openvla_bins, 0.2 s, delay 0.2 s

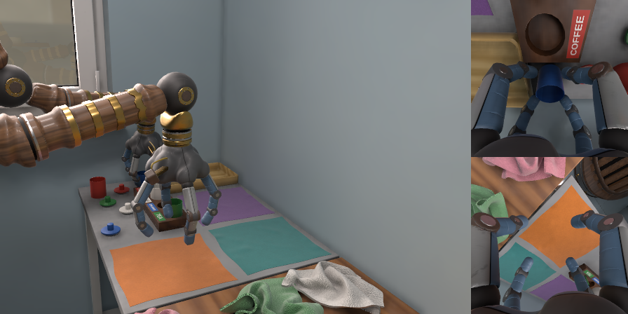R -125 144 882, -3 95 30, -46 -28 84, 110, tips 0 -65 179, 65 0 178, 0 65 178, -64 0 179. L -330 68 1466, -13 87 47, -31 41 -86, 67, tips 0 43 179, 44 0 179, 0 -44 179, -43 0 178. Base. Camera 1341, 3 -95 -30

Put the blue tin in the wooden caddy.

128 128 128 128 128 128 144 128 128 128 128 128 128 128 128 128 128 128 128 128 128 128 128 128 128 59 128 121 128 120 128 128 128 135 128 135 128 128 128 128 128
